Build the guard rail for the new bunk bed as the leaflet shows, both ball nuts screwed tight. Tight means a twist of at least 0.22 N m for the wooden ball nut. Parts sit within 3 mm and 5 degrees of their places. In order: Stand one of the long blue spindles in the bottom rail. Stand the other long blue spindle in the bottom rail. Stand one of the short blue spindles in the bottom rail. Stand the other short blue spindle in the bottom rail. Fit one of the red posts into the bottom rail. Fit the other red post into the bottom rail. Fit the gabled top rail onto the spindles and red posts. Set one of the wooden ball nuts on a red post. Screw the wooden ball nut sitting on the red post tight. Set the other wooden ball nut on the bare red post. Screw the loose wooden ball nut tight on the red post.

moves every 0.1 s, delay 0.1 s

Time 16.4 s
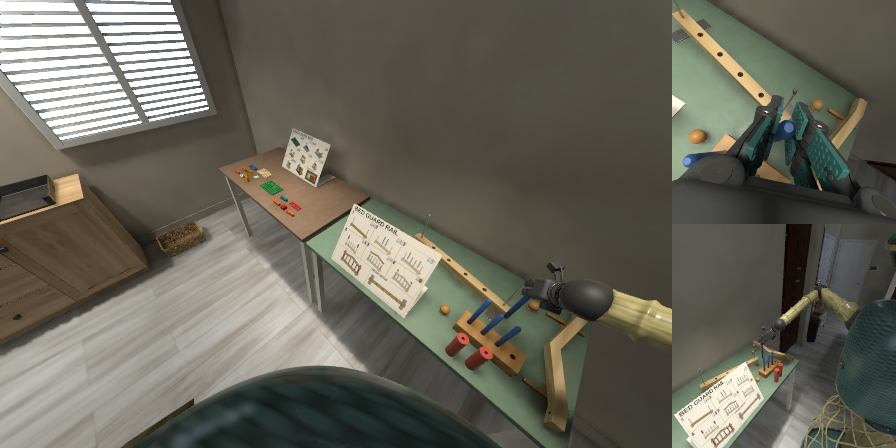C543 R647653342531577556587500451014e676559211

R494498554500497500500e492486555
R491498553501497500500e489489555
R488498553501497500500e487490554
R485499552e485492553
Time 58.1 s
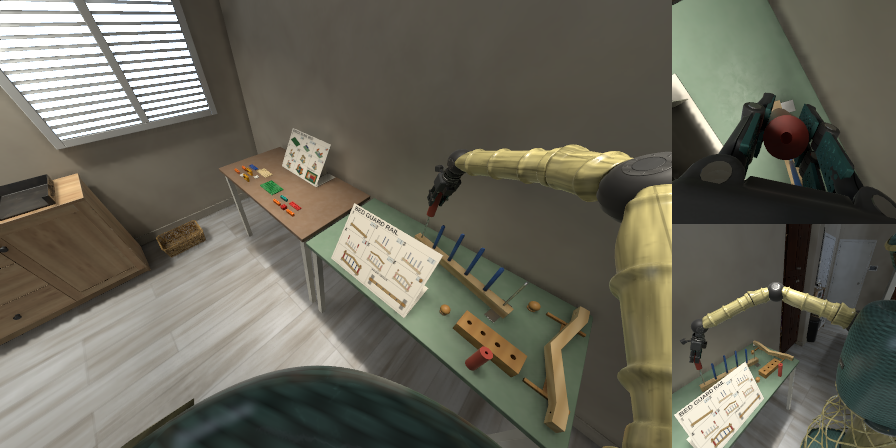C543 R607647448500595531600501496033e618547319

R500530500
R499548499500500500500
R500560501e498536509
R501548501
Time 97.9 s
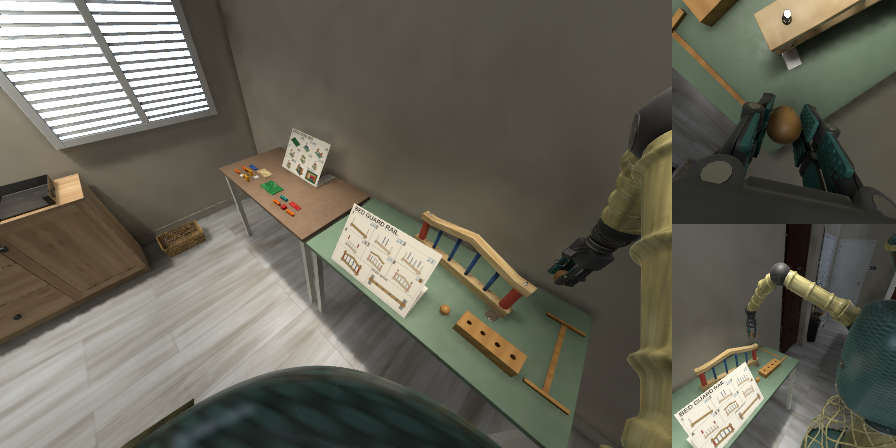C543 R685657354500600500520500598033e604518316

R463488498499482501500
R459495498499483500500
R463501498500485500500
R470505498500487501500
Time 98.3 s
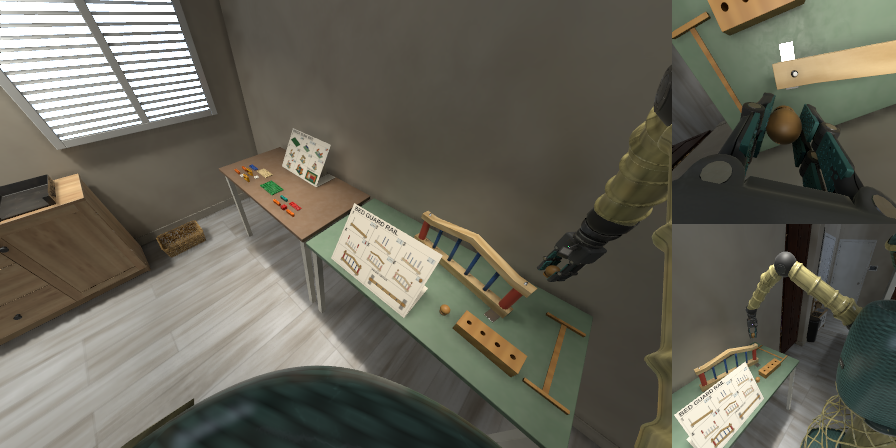C543 R670651353500600500492500600033e597507313

R481509498500492501500
R489512499500496500500
R493515500
R496515501
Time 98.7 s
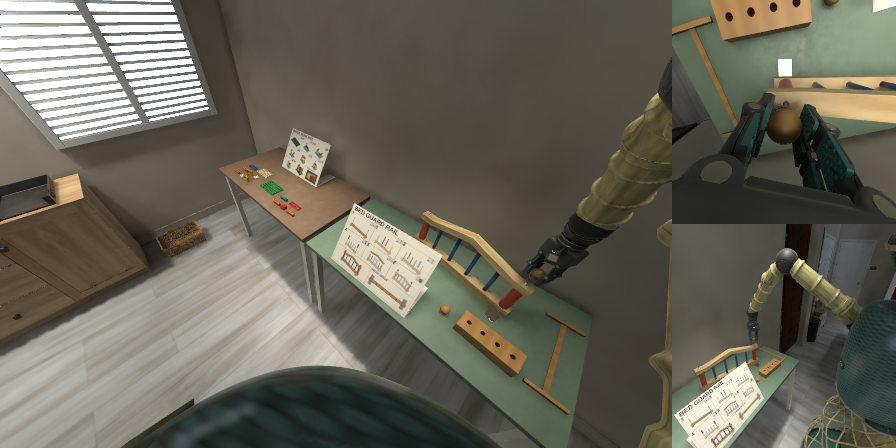C543 R661655353500600500479500598033e595504312

R498510500
hold
hold
hold
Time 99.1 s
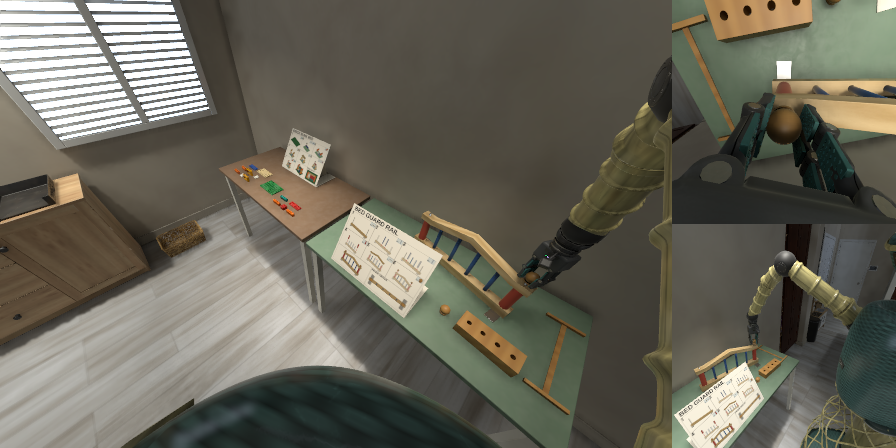C543 R660659353500600500479500598033e596507313

hold
R500501501
R500503501499500501500
R500504501
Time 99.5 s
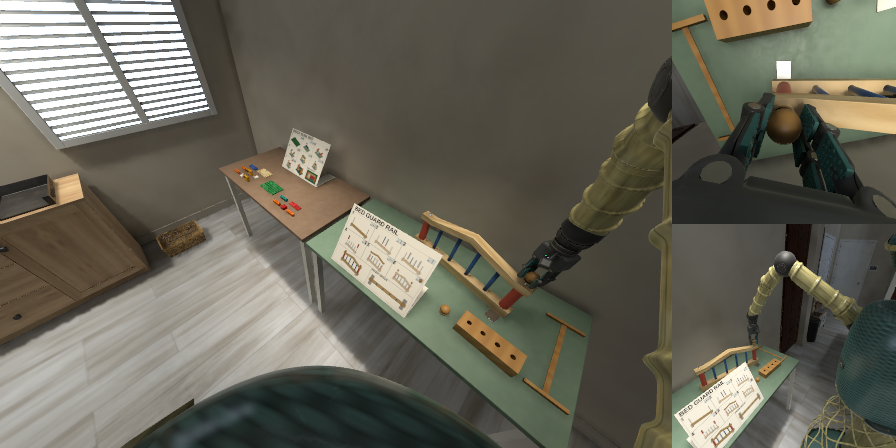C543 R660660353500600500479500598033e597507313

R500505500500500500500
R500505500
R499504499
R499503500
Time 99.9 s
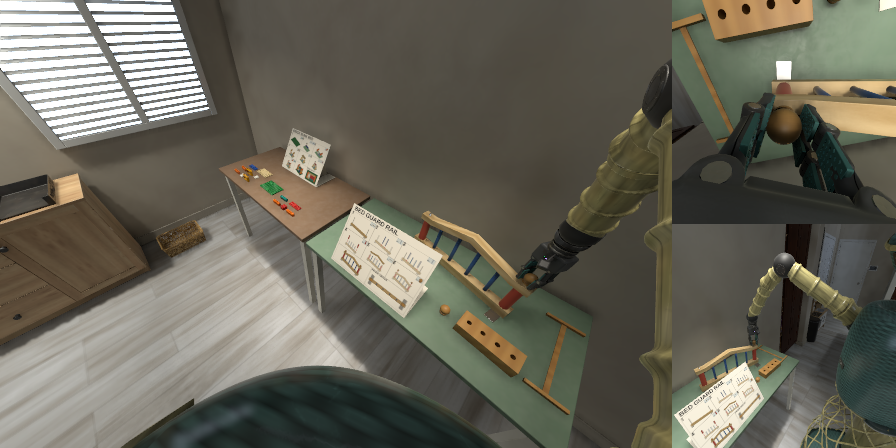C543 R660662353499600499479501598033e597509314

R500504500
R500504500
R500500500
hold
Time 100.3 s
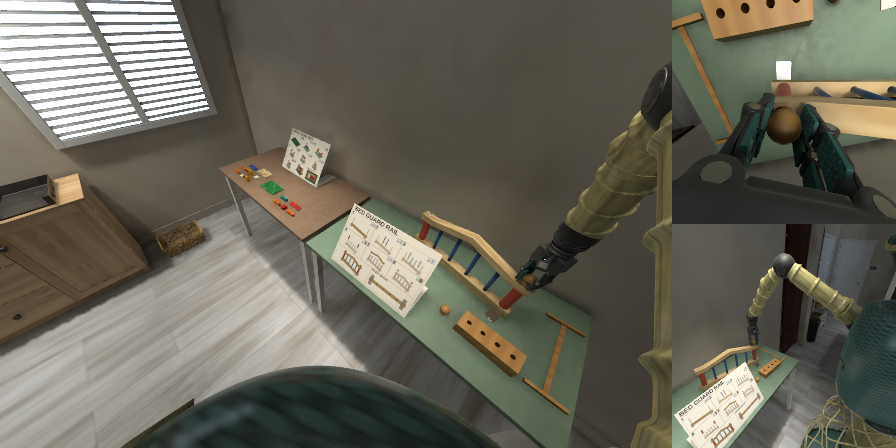C543 R660663353499600499479500598033e598510314

hold
hold
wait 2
R500500500500524500500
R500500500500548500500
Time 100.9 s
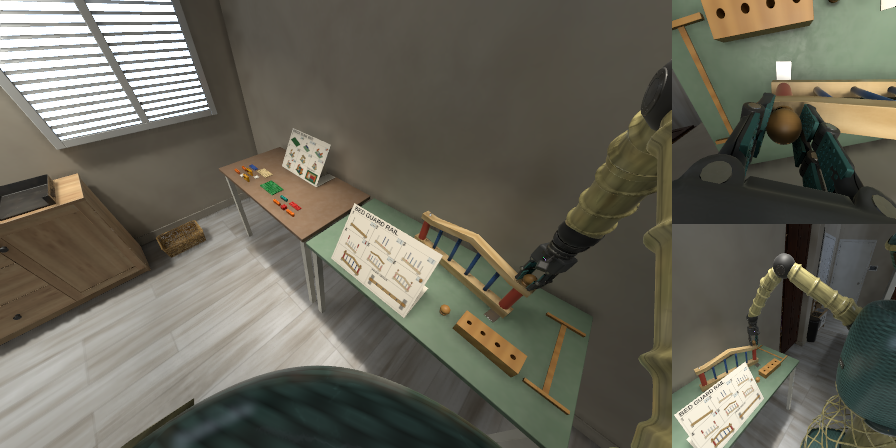C543 R660663353499600499479501598033e598510314

R499500500500557500500
R499500500500557500500
R499500500500557500500
R499500500500557500500e469520520
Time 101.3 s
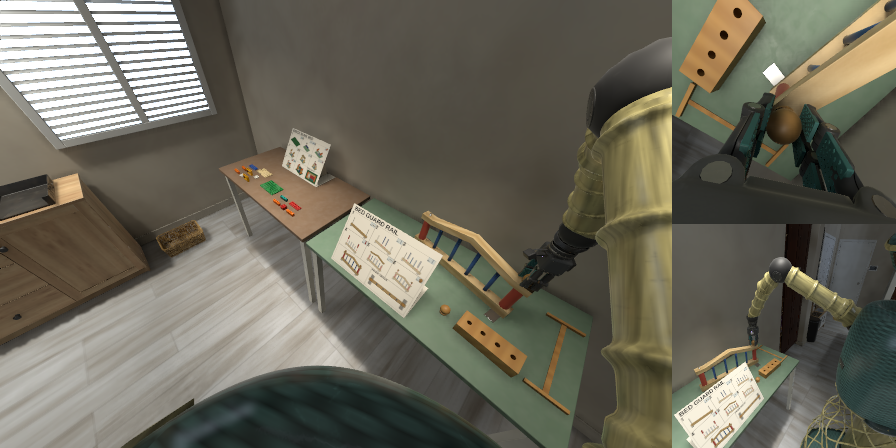C543 R660663353499600500554501584033e587515322

R499500500500557500500
R499500500499557500500
R499500500499556500500
R499500500499554500500e476521513
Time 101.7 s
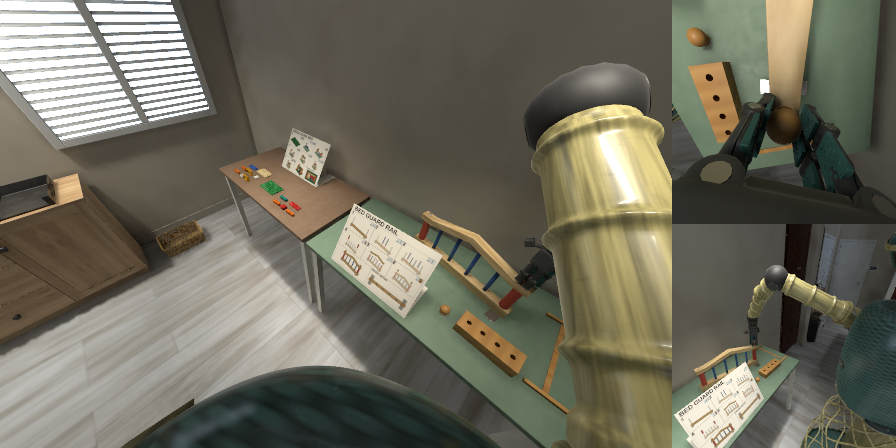C543 R660663353499600500599501514033e576523329

R499500500499554500500
R499500500500553500500
R499500500500535500500e488514507
R499500500500515500500
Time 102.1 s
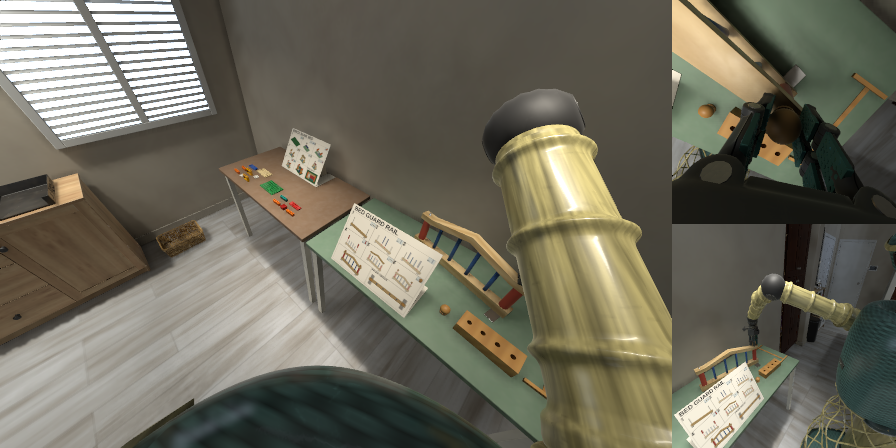C543 R661663353500600500578500438033e567530334

hold
hold
R499500501500499501514
hold
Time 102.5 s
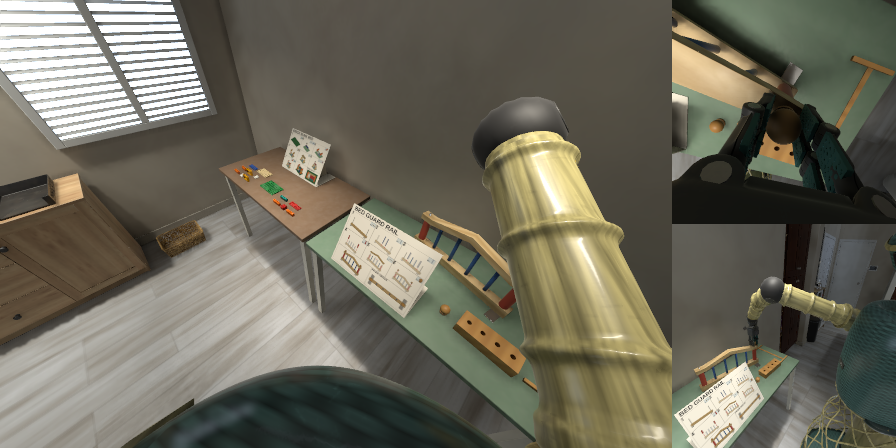C543 R661663353500600500569500428033e565532335

R499500500500500500500
hold
R500500499500498500500
R500500499500481500500e517482491
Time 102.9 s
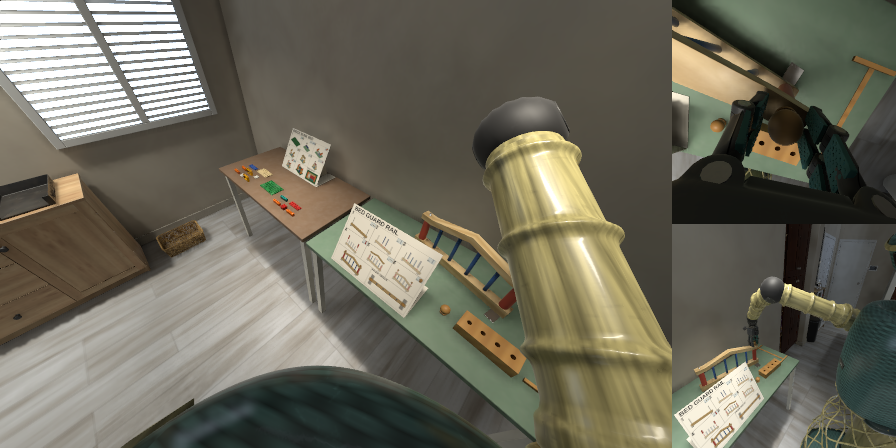C543 R660663353500600500570500428047e566532335

R500500500500459500500
R501498500500447500500
R500499499500444500500
R500498500500444500500
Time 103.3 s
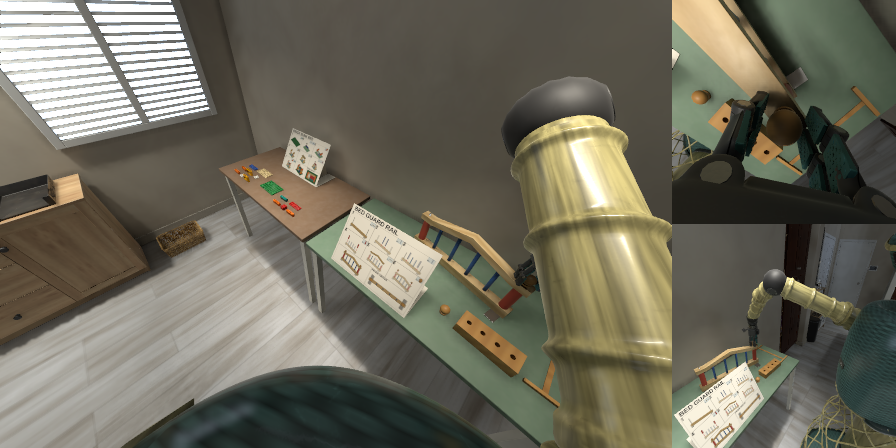C543 R660663353500600500596500471047e574525331

R500499500500443500500
R500499499500442500500
R501499499500441500500
R500499500500441500500
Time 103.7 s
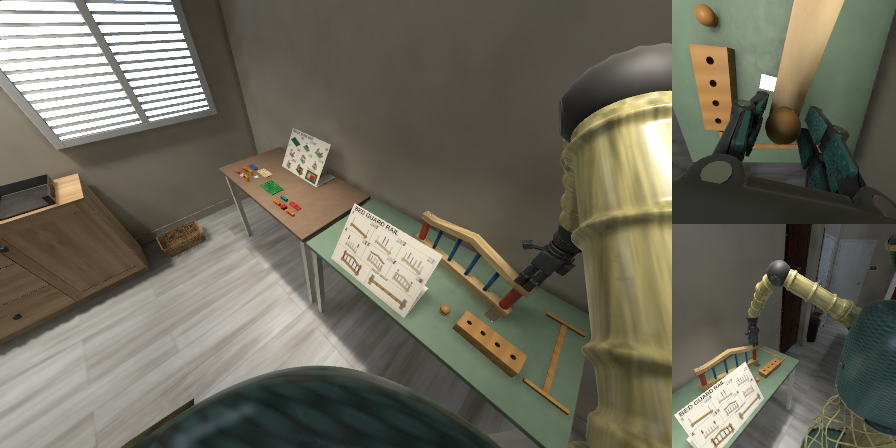C543 R660663353499600499584501554047e585516323

R500500500500442500500
R500499500500442500500
R500499499500442500500
R500499499500442500500
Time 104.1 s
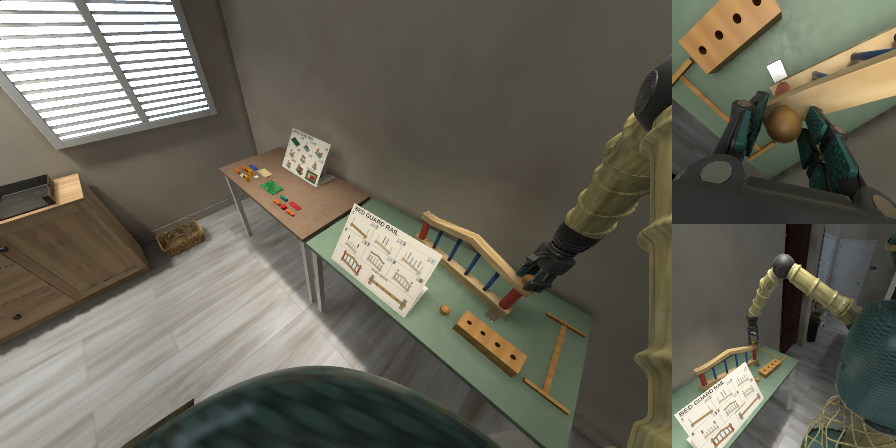C543 R660663353500600499511501599047e599510314

R500500500500442500500
R500500500500442500500
R500499500499442500500
R500499499499442500500
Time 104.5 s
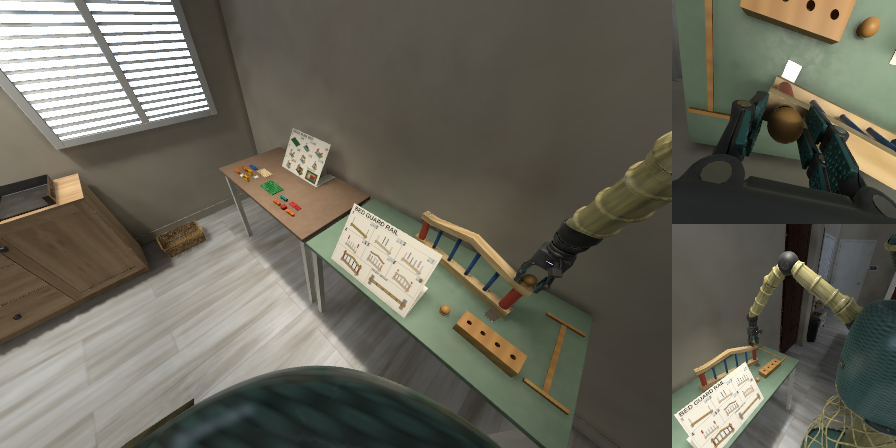C543 R660663353500600499430500571047e612507304

R499500499500442500500
R499500500500442501500
R500500500500442501500
R500500500500442500500
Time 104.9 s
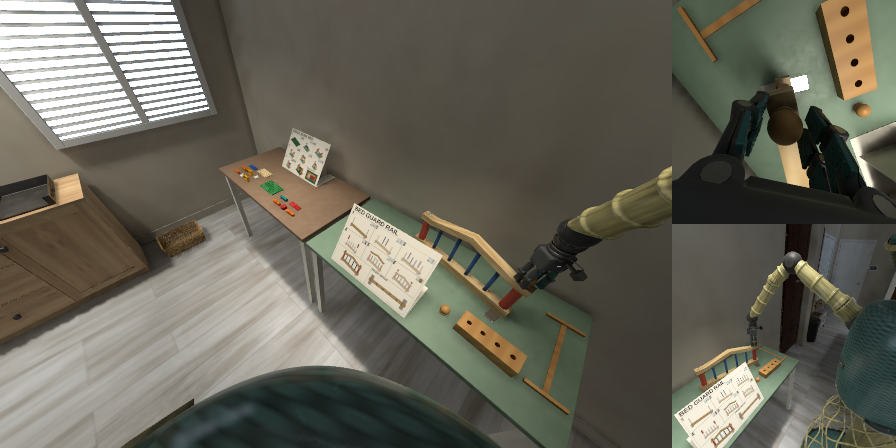C543 R660663353500600499400500491047e624507294

R500500500500442500500
R499499500500442500500
R499499499500442500500
R500500499500442500500
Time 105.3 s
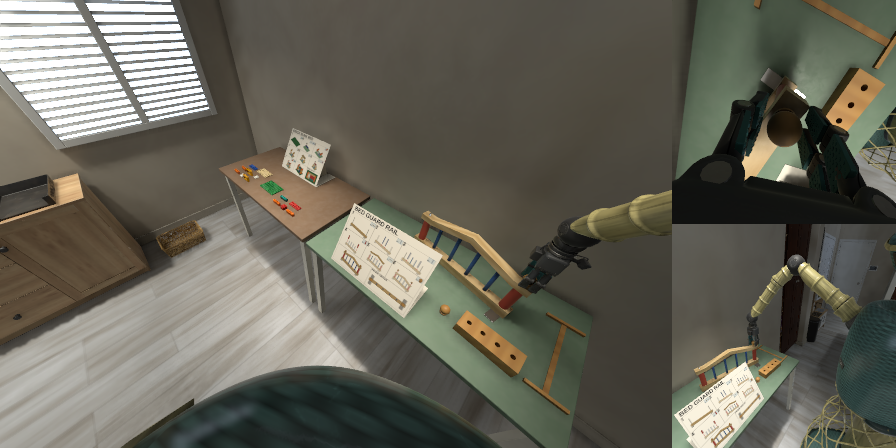C543 R660663353500600499444499417047e637510283

R500501499500443500460
R500500500500457500460
R499499500500481500460
R499499499500496500463
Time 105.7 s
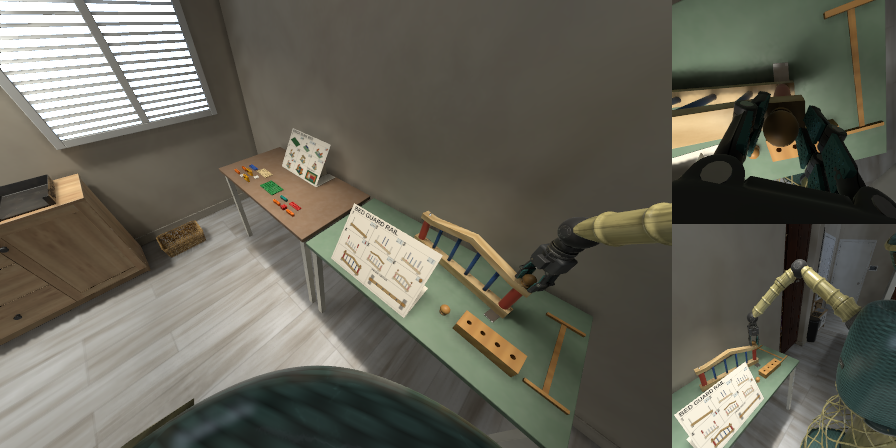C543 R660663353500600500519500402037e646516273

hold
hold
R499500499500525500500
R499500499500550500500
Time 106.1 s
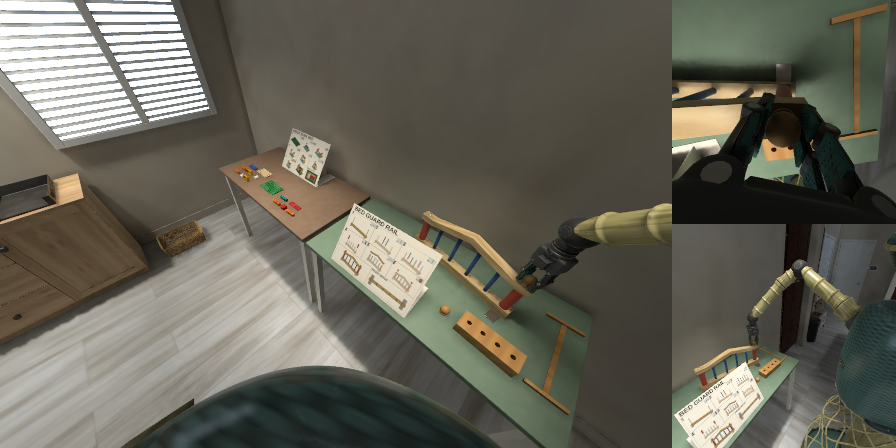C543 R660663353500600500523500403034e647516272

R498500500500559500500
R498500501500559500500
R499499501500559500500
R499499502500559499500
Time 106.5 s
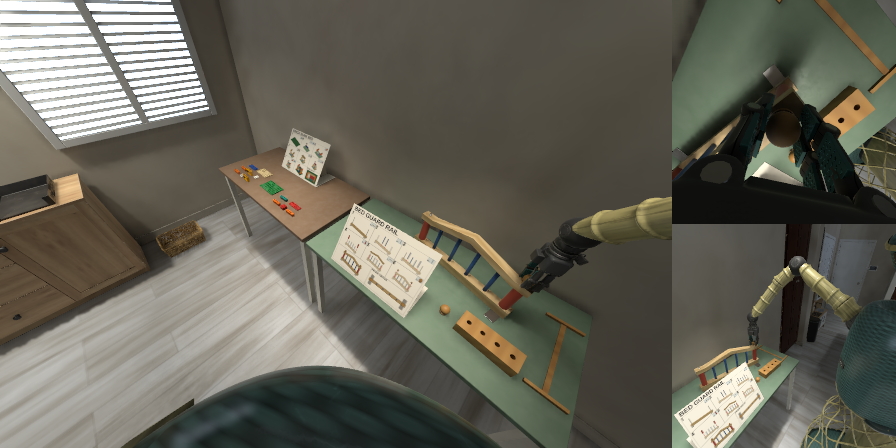C543 R660663353499600500447499415034e638511282

R499499502499559499500
R499499502499560500500
R499499503500560500500
R500499502500559499500
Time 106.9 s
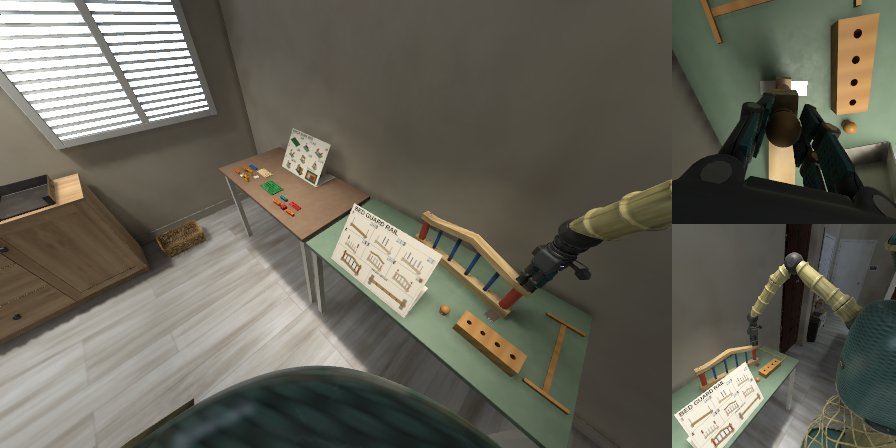C543 R660663352499600499401499488034e626507292

R499499502500559500500
R499499502500559500500e467501526
R500499501500558500500
R500499501500558500500
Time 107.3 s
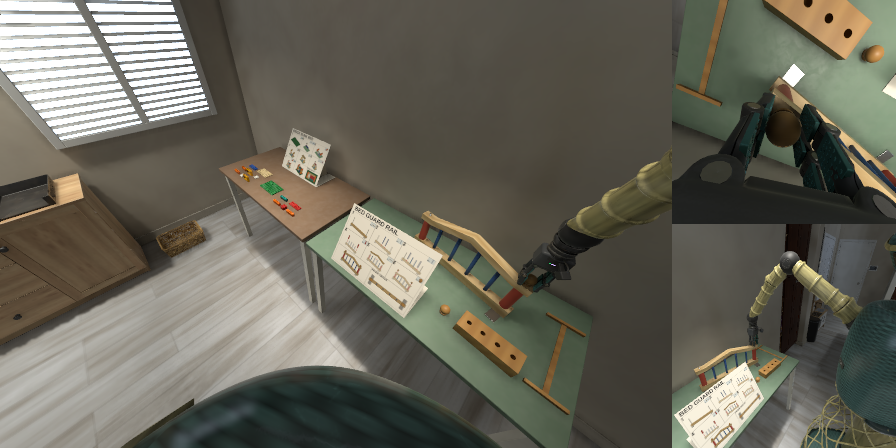C543 R660663353499600499428500569034e613507303

R500499500500559499500
R500499500500559499500
R500499499500559500500
R500499499500559500500
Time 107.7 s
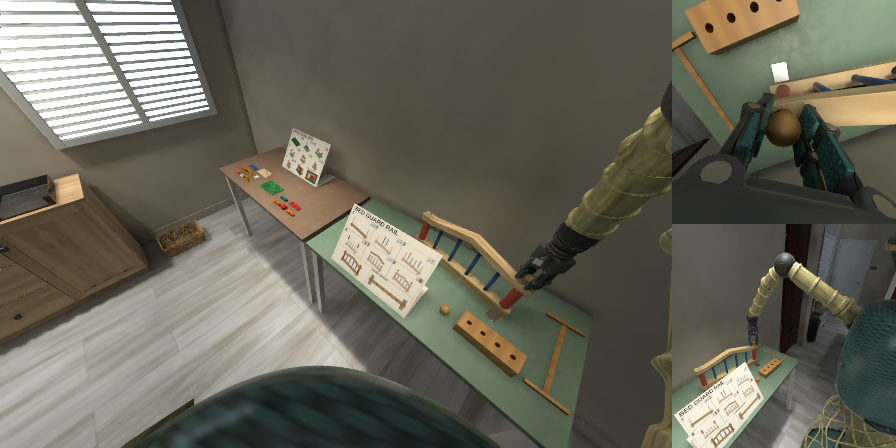C543 R660663353499600500508500600034e599510313

R500499499499559500500
R500499499499558500500
R499499498499559500500
R499499498499558500500e467521520
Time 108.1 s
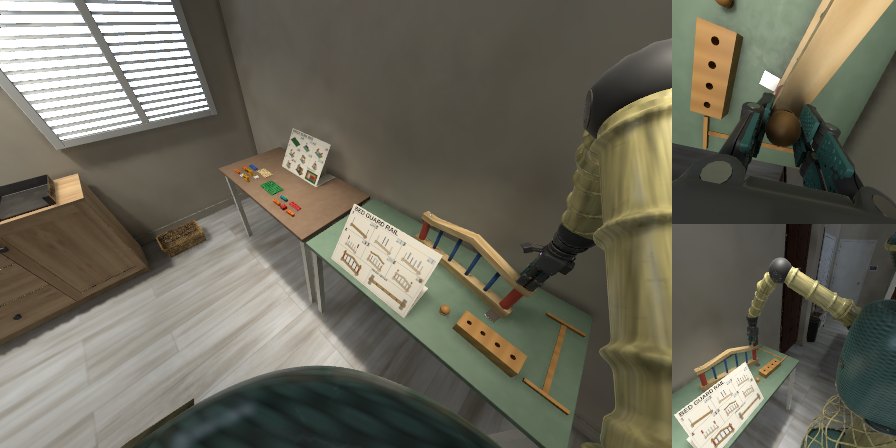C543 R660663353499600500582501557034e587515322

R499499499499558500500
R499499499499556500500
R499499500499556500500
R499499500500554500500
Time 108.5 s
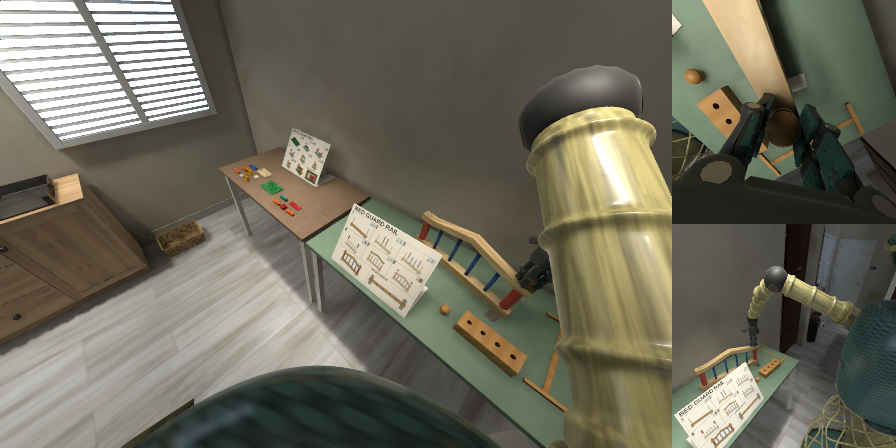C543 R660663353500600500597500475034e575523330

R499499500500537500500e485513508
hold
hold
R499499501500500500500
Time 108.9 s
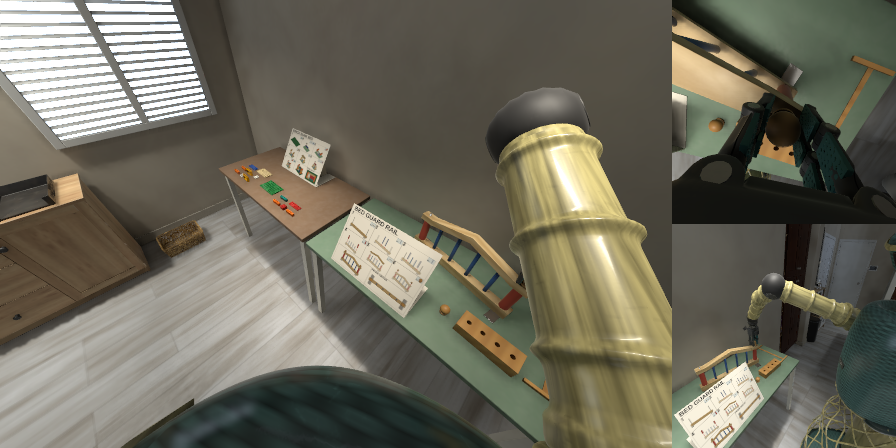C543 R660663353500600500570500428034e569529333

hold
R499500500
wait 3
R499500500500500500500
hold
hold
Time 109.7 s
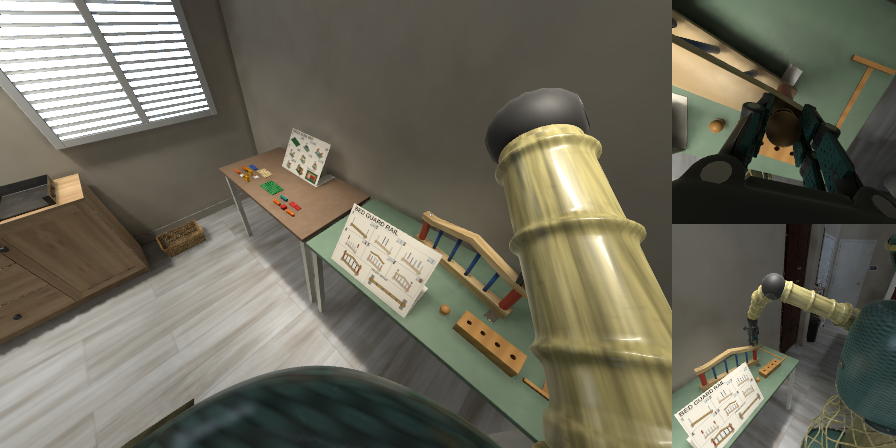C543 R661663353500600500569500428034e569529333

hold
hold
R499500500500500500513
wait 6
R500499500
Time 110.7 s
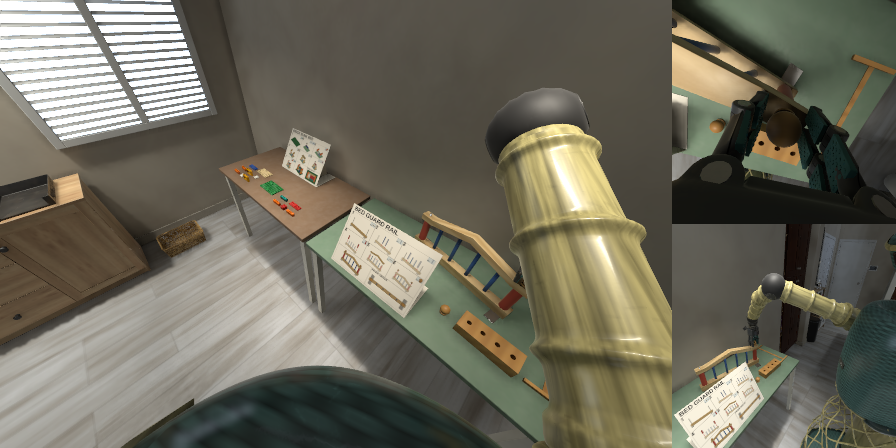C543 R660663353500600500569500428047e569529333

R500499500500489500500
R500499500500469500500
R500499500500454500500
R500499500500448500500e519483489
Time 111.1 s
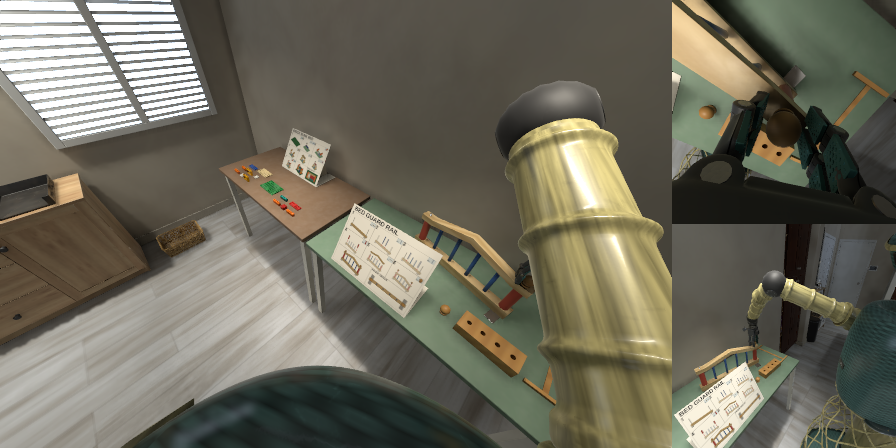C543 R660663353500600500588500452047e571527332

R500499500500446500500
R500499500500444500500
R500499500500442500500
R500499500500442500500
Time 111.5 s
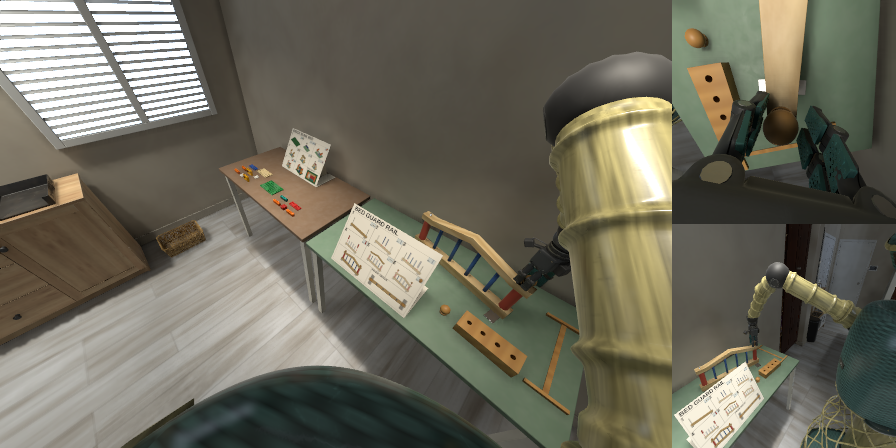C543 R660663353500600500595500533047e581519326

R500500500500442500500e528485482
R500499500500442500500
R499499500499441500500
R500499500500441500500
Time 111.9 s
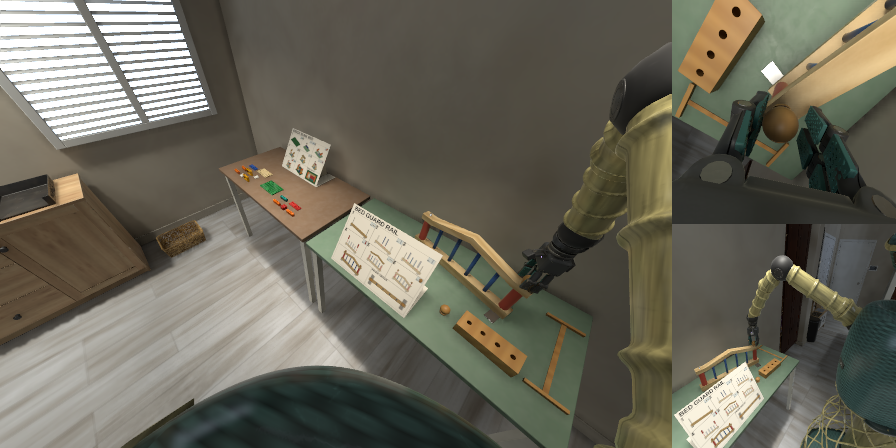C543 R660663353500600500535500594047e593512318

R500500499500442501500
R500499499500443500500
R500500500500442500500
R499500500500442500500
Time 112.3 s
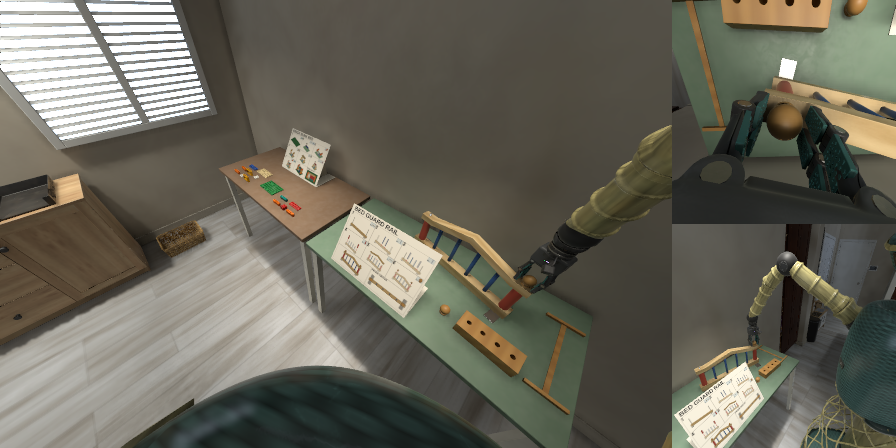C543 R660663353500600499449500586047e606508308

R500499500500442500500
R500499499500442500500
R500500499500442500500
R500500499500442500500
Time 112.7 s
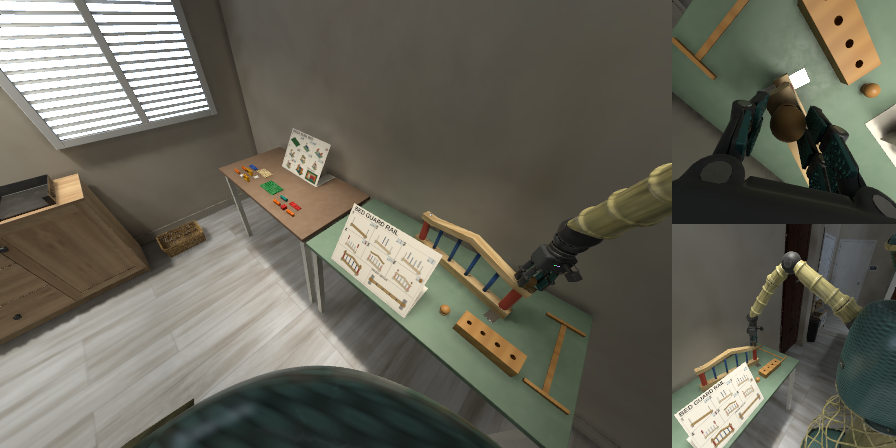C543 R660663353500600499401500515047e619507298

R500500500500442500500
R500499500500442500500
R500499500500443500500
R499500499500442500500
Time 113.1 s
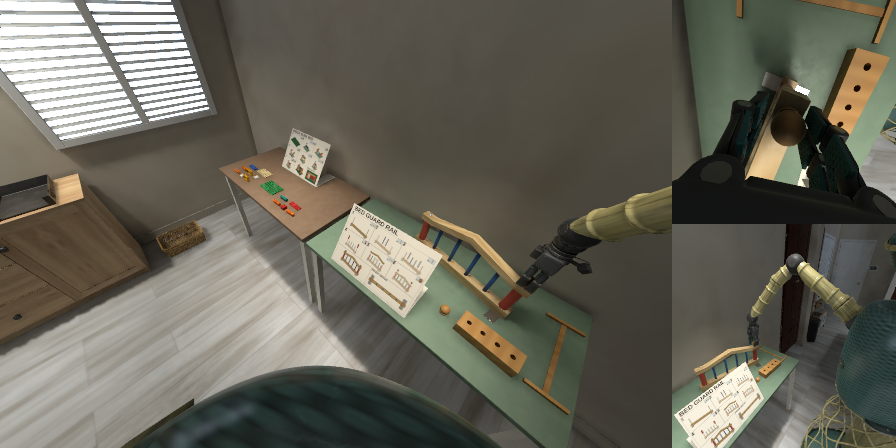C543 R660663353500600499425499433047e632509287

R499500499500442500500
R500500499500442500500
R500500500500446500460
R500500500500466500460
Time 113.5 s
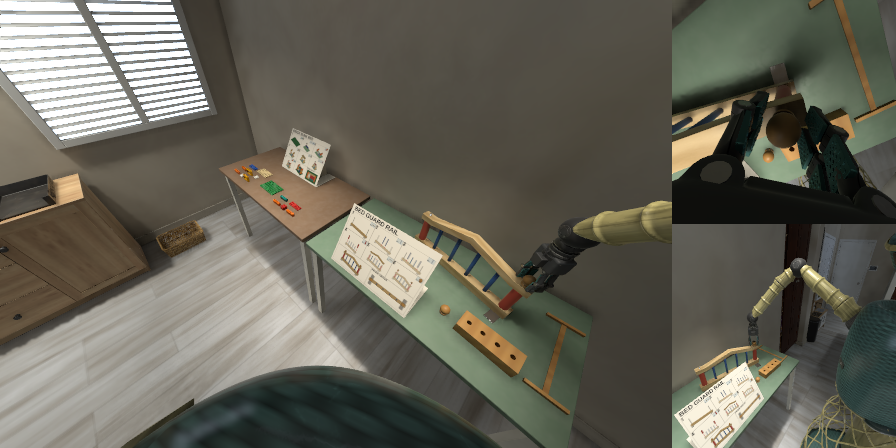C543 R660663353500600499503500400047e644514276

R499500500500488500460
R499500500500499500490
R499500500500501500490
R499500500500500500490
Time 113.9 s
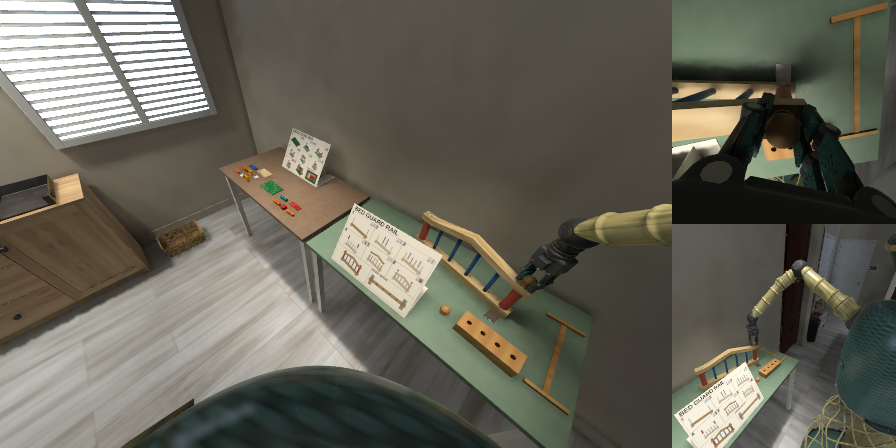C543 R661663353500600500523500403034e648517272

hold
hold
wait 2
R499500499500525500500
R499500500500549500500
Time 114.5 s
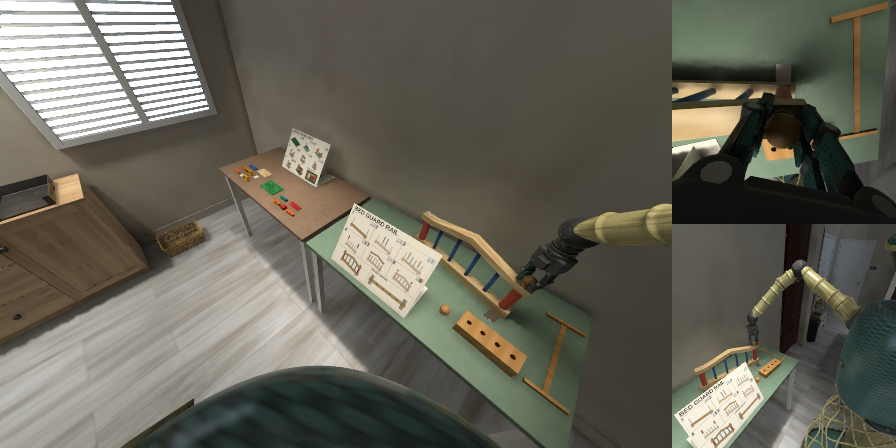C543 R660663353500600500523500403034e647517273

R498500501500558500500
R498500502500559499500
R499500502500559499500
R499500503500559499500
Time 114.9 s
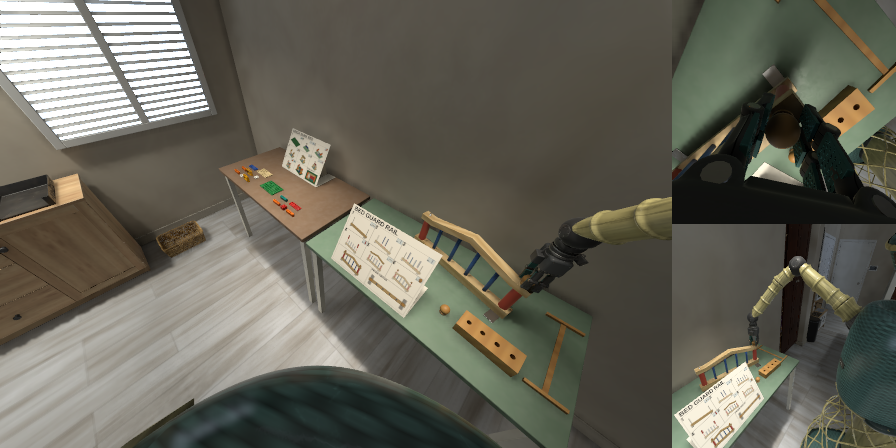C543 R660663353499600499447499415034e638511282

R500499503500559499500
R500499503500559499500
R499499503500560499500
R499499502500559500500
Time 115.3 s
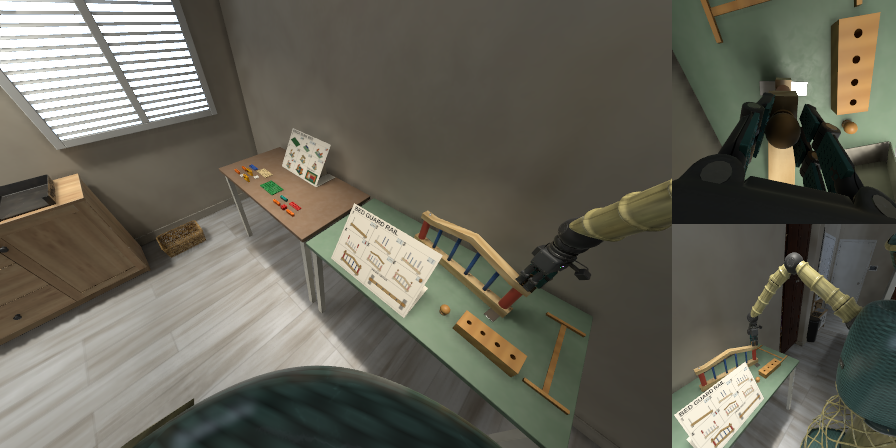C543 R660663353499600499401499488034e625507293

R500499502500559500500e467499526
R500499501500558499500
R499499501500559500500
R500499500500559500500
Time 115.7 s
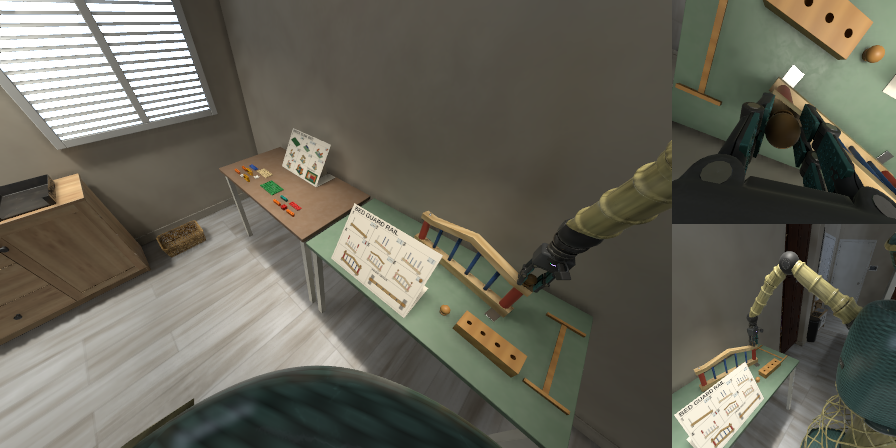C543 R660663353499600499428500569034e612507304

R500499499500559500500
R500499499500559500500
R500499499500559500500
R500499499500558500500
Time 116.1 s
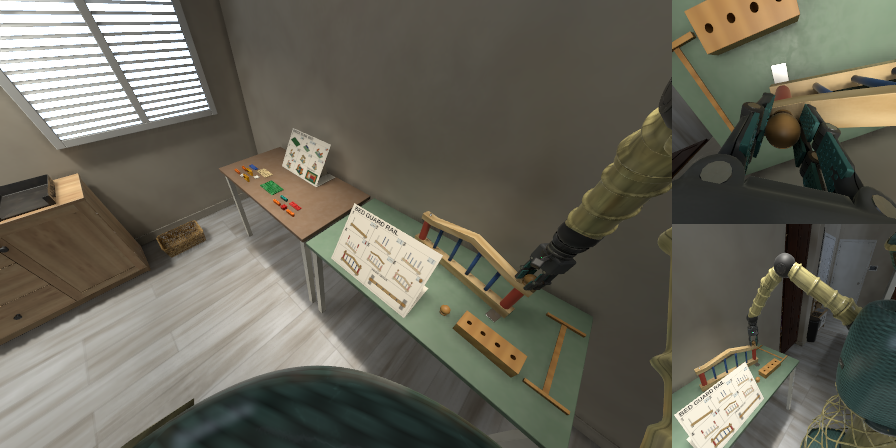C543 R660663353499600500508500600034e599510313

R500499499499559500500
R500499498499559500500
R499499498499559500500
R499499498499559500500
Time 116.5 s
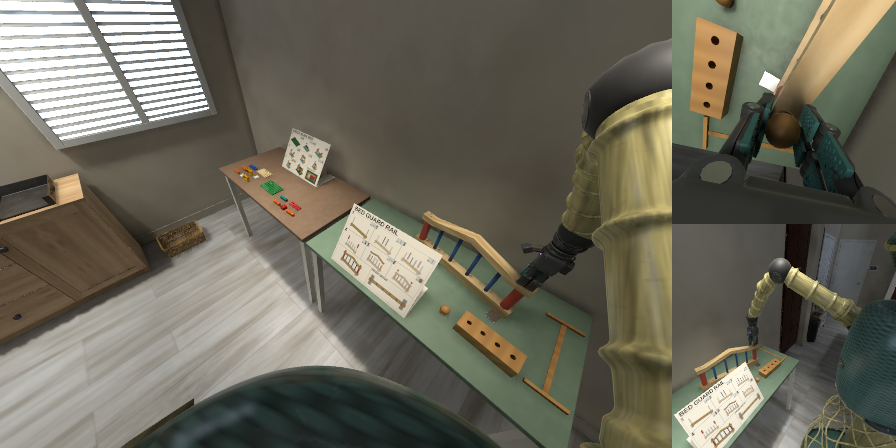C543 R660664353499600500582501557034e587516322

R499500499499557500500e469522519
R499500499499556500500
R498500500499555500500
R498500500500554500500
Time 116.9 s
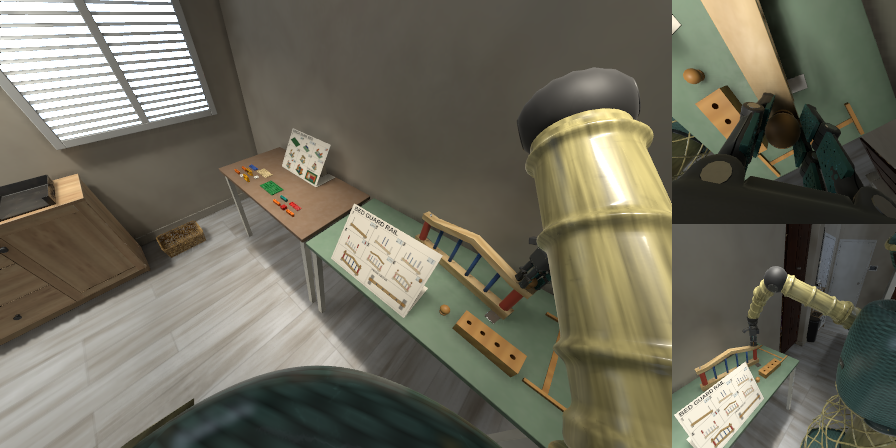C543 R661664353500600500597500475034e575524330

R498499501500537500500e485514508
R499499501500515500500
hold
hold
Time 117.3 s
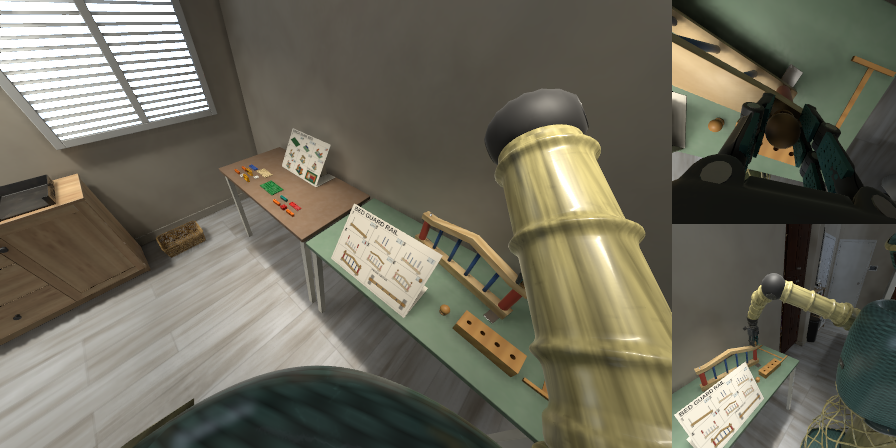C543 R660664353500600500570500428034e569530334

R500500500500500500500
hold
hold
hold
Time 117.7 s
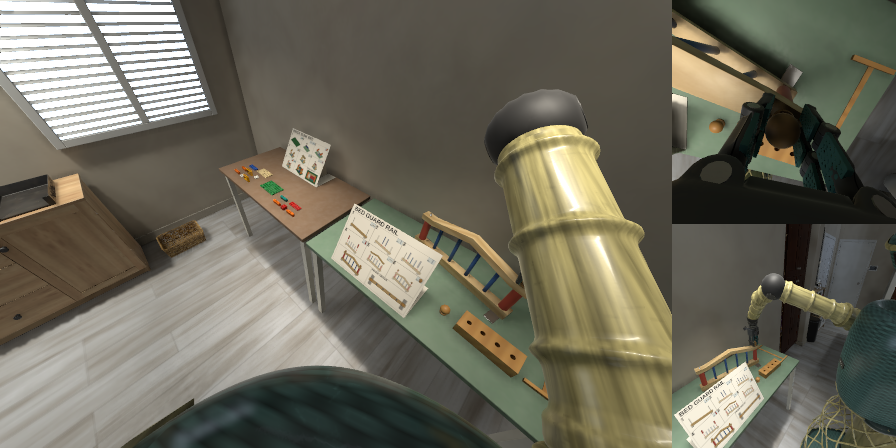C543 R661664353500600500569500428034e569530334

R500500500500500500500
hold
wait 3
R500500500500500500513
hold
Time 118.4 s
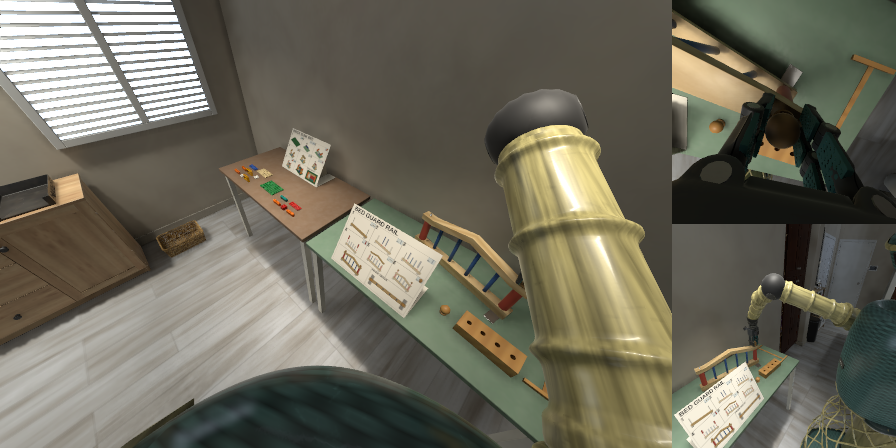C543 R661664353500600500569500427034e569530334

hold
hold
R499499500500489500500e512488493
R499499500500469500500e524477486
